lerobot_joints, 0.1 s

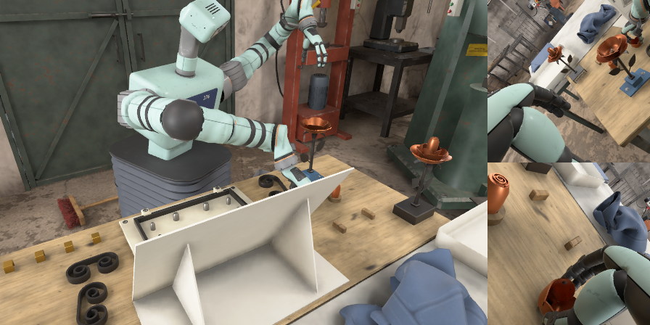R joints 112 49 -99 105 83 -83 127, 587 -89 29, 0 0 -100, 98 -20 0, 36, tips 13 14 104, 18 63 105, 3 63 105. L joints 120 114 -61 118 149 -100 46, 404 320 332, 0 0 -100, -91 42 0, 77, tips 13 6 104, 18 -84 105, 3 -84 105. Torso joints 137. Base. Camera 891 -830 576, -49 73 -47, 83 56 1
{"right_j1.pos": 112.1, "right_j2.pos": 49.0, "right_j3.pos": -99.4, "right_j4.pos": 105.0, "right_j5.pos": 82.7, "right_j6.pos": -83.4, "right_j7.pos": 126.6, "right_grip.pos": 45, "right_thumb_x.pos": 12.5, "right_thumb_y.pos": 13.6, "right_thumb_z.pos": 104.5, "right_index_x.pos": 17.8, "right_index_y.pos": 62.8, "right_index_z.pos": 105.3, "right_middle_x.pos": 3.2, "right_middle_y.pos": 62.5, "right_middle_z.pos": 105.0, "left_j1.pos": 120.4, "left_j2.pos": 114.2, "left_j3.pos": -60.8, "left_j4.pos": 118.3, "left_j5.pos": 149.2, "left_j6.pos": -100.2, "left_j7.pos": 46.1, "left_grip.pos": 96, "left_thumb_x.pos": 13.0, "left_thumb_y.pos": 5.6, "left_thumb_z.pos": 104.1, "left_index_x.pos": 17.9, "left_index_y.pos": -83.9, "left_index_z.pos": 105.0, "left_middle_x.pos": 2.9, "left_middle_y.pos": -84.3, "left_middle_z.pos": 105.0, "t1.pos": 137.0, "forward.pos": 0.0, "left.pos": 0.0, "turn_left.pos": 0.0}

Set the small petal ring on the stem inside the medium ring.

{"right_j1.pos": 112.1, "right_j2.pos": 49.0, "right_j3.pos": -99.4, "right_j4.pos": 105.0, "right_j5.pos": 82.7, "right_j6.pos": -83.4, "right_j7.pos": 126.6, "right_grip.pos": 27, "right_thumb_x.pos": 13.5, "right_thumb_y.pos": 25.2, "right_thumb_z.pos": 102.6, "right_index_x.pos": 17.0, "right_index_y.pos": 54.8, "right_index_z.pos": 103.5, "right_middle_x.pos": 3.2, "right_middle_y.pos": 57.5, "right_middle_z.pos": 104.0, "left_j1.pos": 120.4, "left_j2.pos": 114.2, "left_j3.pos": -60.8, "left_j4.pos": 118.3, "left_j5.pos": 149.1, "left_j6.pos": -100.2, "left_j7.pos": 46.1, "left_grip.pos": 96, "left_thumb_x.pos": 12.9, "left_thumb_y.pos": 6.1, "left_thumb_z.pos": 104.1, "left_index_x.pos": 18.0, "left_index_y.pos": -84.7, "left_index_z.pos": 104.9, "left_middle_x.pos": 3.0, "left_middle_y.pos": -84.5, "left_middle_z.pos": 104.9, "t1.pos": 137.1, "forward.pos": -0.1, "left.pos": -0.2, "turn_left.pos": 0.0}
